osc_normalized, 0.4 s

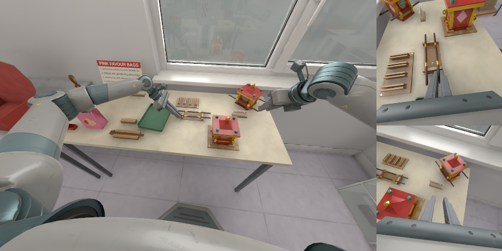R 604 -266 181, 53 12 -84, 21 -98 0, 25. L 652 153 21, 2 -62 -79, -100 -4 0, 7. Base. Camera 131 12 570, 63 10 -77, 15 -99 0

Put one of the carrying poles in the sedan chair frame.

[0.000, 0.000, 0.000, 0.000, 0.000, 0.000, 0.61, -0.181, 0.030, 0.197, 0.000, 0.000, 0.000, 1.00, 0.000, 0.000, 0.000]
